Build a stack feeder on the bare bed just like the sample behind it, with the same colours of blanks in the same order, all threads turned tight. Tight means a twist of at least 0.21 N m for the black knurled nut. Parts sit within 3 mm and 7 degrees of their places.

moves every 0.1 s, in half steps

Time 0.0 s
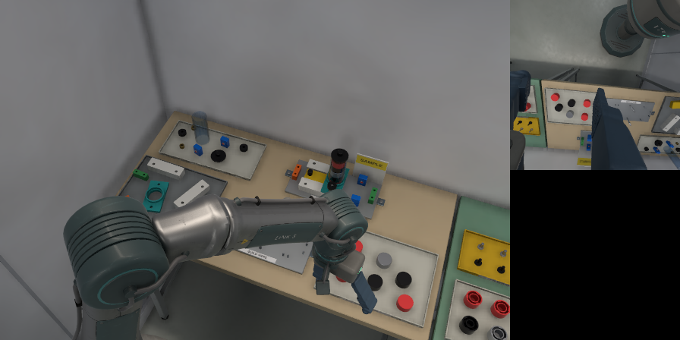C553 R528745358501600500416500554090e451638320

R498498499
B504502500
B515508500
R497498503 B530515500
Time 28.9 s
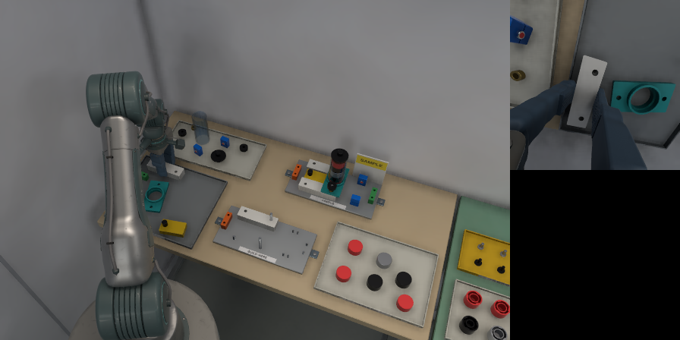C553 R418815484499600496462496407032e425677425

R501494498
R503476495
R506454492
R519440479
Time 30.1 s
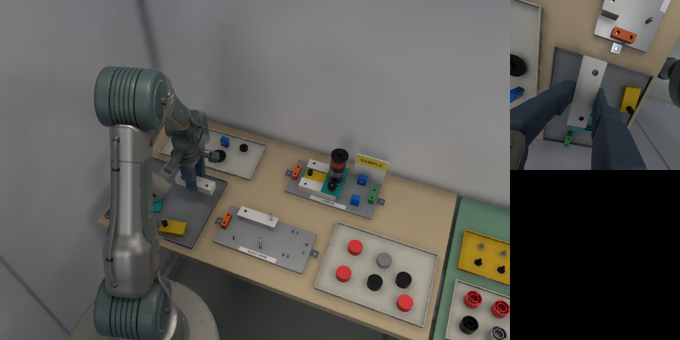C553 R446796457498600497462496407032e441654401

R594482405
R596484406
R596486406498498500500
R593490409
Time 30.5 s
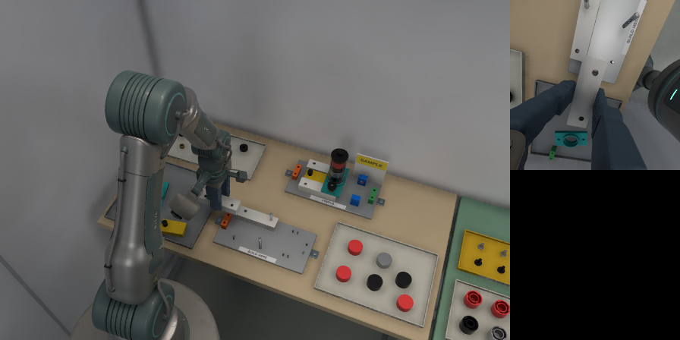C553 R467793437498600497463496407032e451649390

R588494413
R573502427
R556510443
R533518467
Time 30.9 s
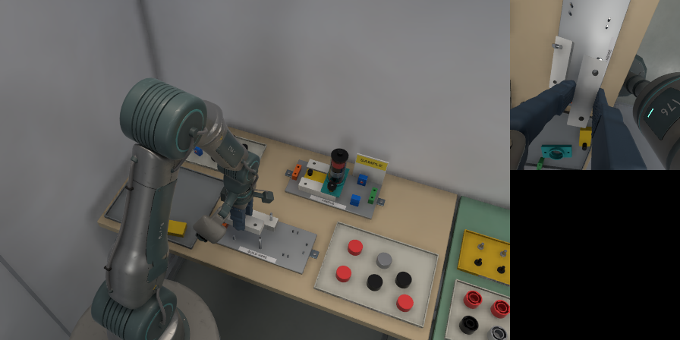C553 R482793422497600497463496407032e458647383

R517524484
R505518495500500498500
hold
hold
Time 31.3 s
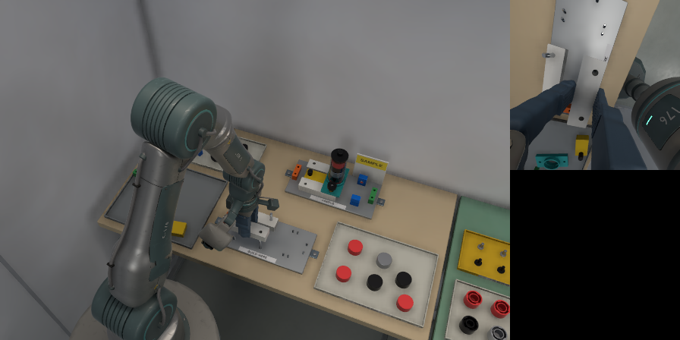C553 R484797420498600496463496407032e461649385

hold
hold
hold
hold
R498498499
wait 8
R498500499
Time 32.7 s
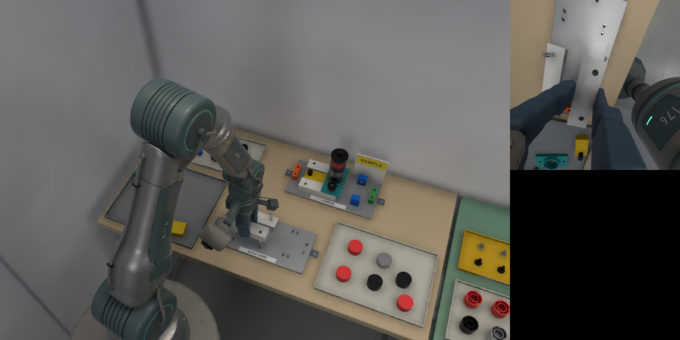C553 R484797420498600496463496407032e461649385

R498504499
R498508499
R500508498
R500508498501502498500
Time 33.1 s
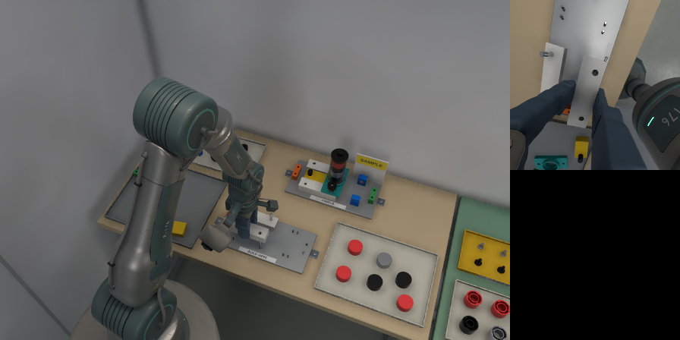C553 R484799420498600496463496407032e462650386

R500508498
R498510499
R498510499
R498510499
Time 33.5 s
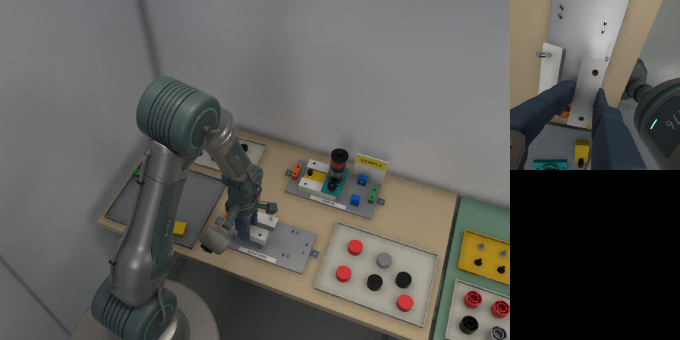C553 R484801420499600497462496407032e463651388

R500508498
R500508498
R500510498
R500510498
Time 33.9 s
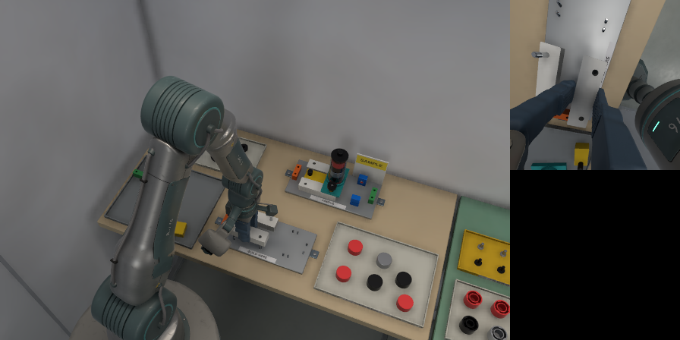C553 R484804420499600497462497407032e464652390

R500510498
R500508498
R498508499
R498508499
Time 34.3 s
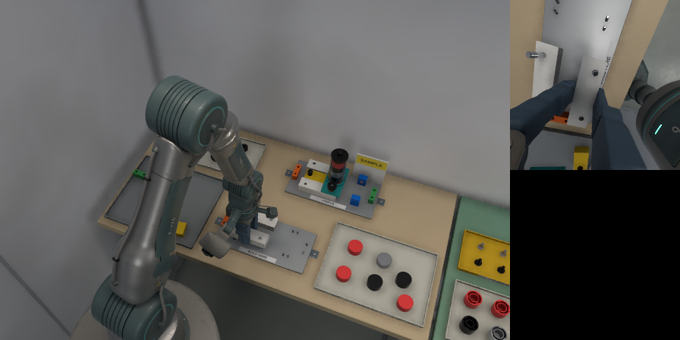C553 R484806420499600497462497407032e465654392

R498510499
R500510498
R500510498
R500508498
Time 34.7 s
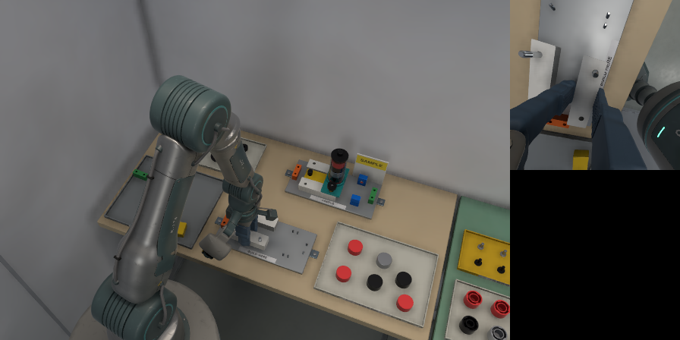C553 R484809420499600497462496407032e466655394

R500508498
R500510498
R500510498
R500510498
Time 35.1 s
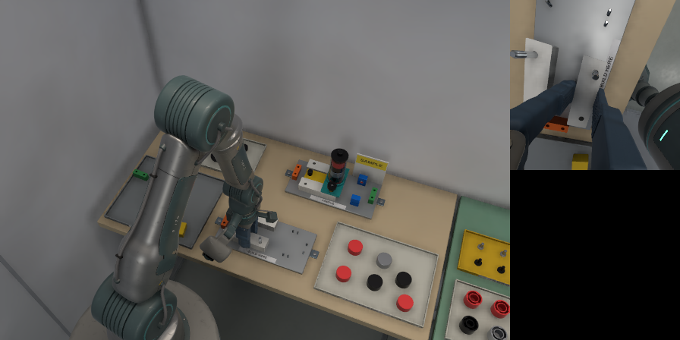C553 R484811420499600497462496407032e467657396

R498508499
R498508499
R498508499
R500508498
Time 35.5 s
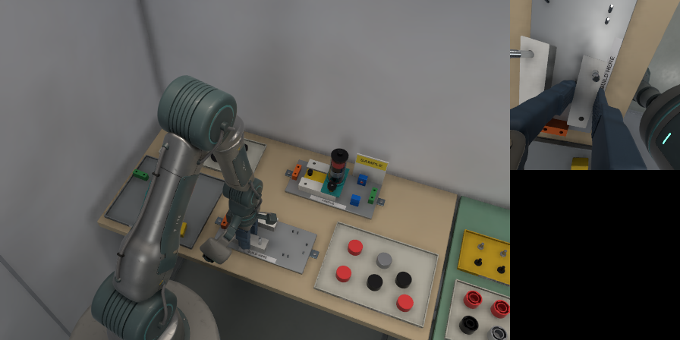C553 R484813420499600497462497407032e468658397

R500496498
hold
hold
hold
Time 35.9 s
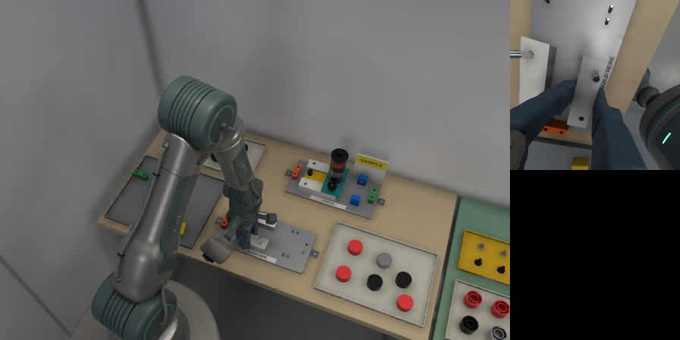C553 R484813420499600497462496407032e468658397

hold
hold
R500498498500500500510
R500498498500500500507
hold
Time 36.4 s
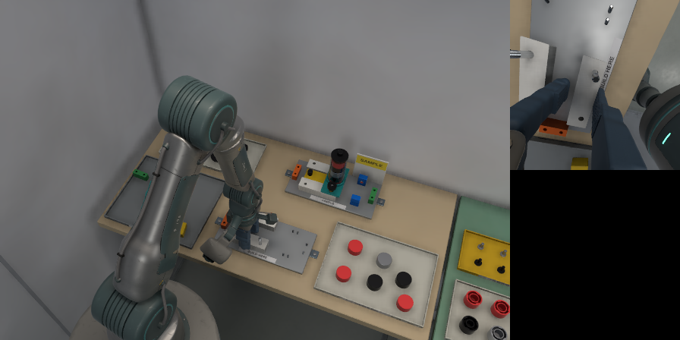C553 R484813419499600497462496407040e468658397

hold
hold
R498494499
R498486499500498500500
R494472499500496500500
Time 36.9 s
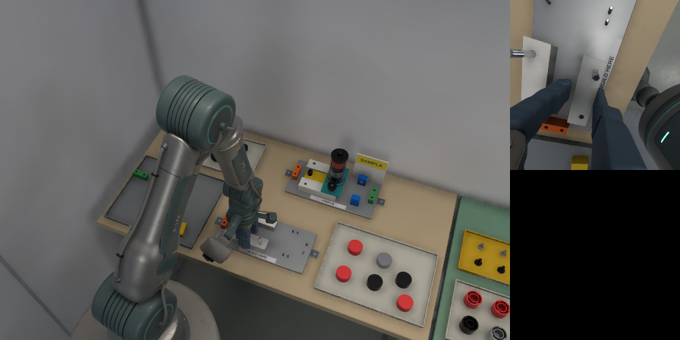C553 R484812420499600496463496407039e468658396

R487462507500492500500
R468464522502484500500
R446472540504474499519
R422480560506462499500
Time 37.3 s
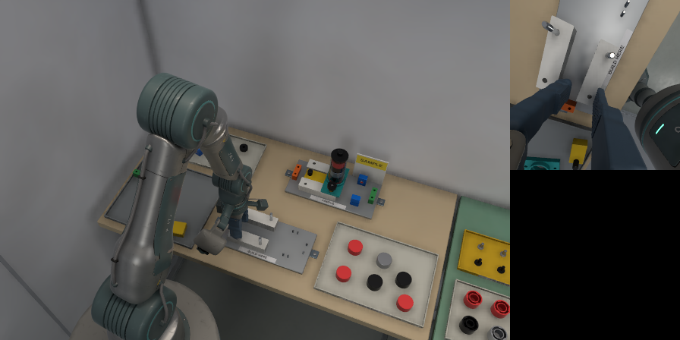C553 R476805425500600498476498403040e461653394

R407484574505452497500
R399488583507442496500
R395492584509438496500
R393494584509434496500
